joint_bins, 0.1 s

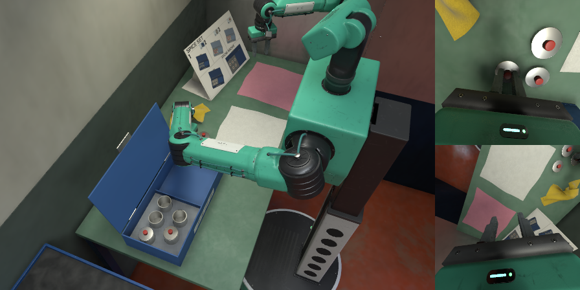R joints 87 89 -78 132 -84 97 -87, 382 -414 1220, -1 1 -100, 76 64 0, 44. L joints 71 -5 -109 54 -96 65 -26, 613 -97 876, 0 0 -100, -100 0 0, 18. Torso joints 822. Base. Camera 84 794 2135, 24 -57 -78, -93 -37 -1

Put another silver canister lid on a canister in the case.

128 128 128 128 128 128 128 102 128 128 128 129 128 128 128 24 128 128 128 128
